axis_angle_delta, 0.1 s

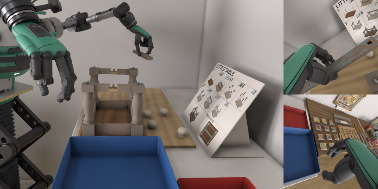R 535 -440 306, 1 1 -100, 94 -34 1, 42, tips 16 19 124, 24 75 126, 7 75 126, -10 40 66, -21 39 60. L 514 378 287, 1 1 -100, -89 -45 -1, 21, tips 15 -31 125, 22 -66 127, 3 -66 127, -10 -40 66, -22 -39 60. Base. Camera 833 -912 459, -23 93 -27, 97 25 4

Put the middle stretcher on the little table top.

right position: 0.0 0.0 0.0; gripper: 4.2; thumb: 0.0 0.0 0.0; index: 0.0 0.0 0.0; middle: 0.0 0.0 0.0; ring: 0.0 0.0 0.0; little: 0.0 0.0 0.0
left position: -0.8 -5.0 2.3; rotation: -0.24 0.36 -0.90 1.7; gripper: 0.6; thumb: 0.0 -1.7 -0.5; index: 0.0 0.8 -0.2; middle: 0.1 0.9 -0.3; ring: 0.0 0.0 0.1; little: 0.1 0.0 0.0
base: 0.0 0.0 0.0
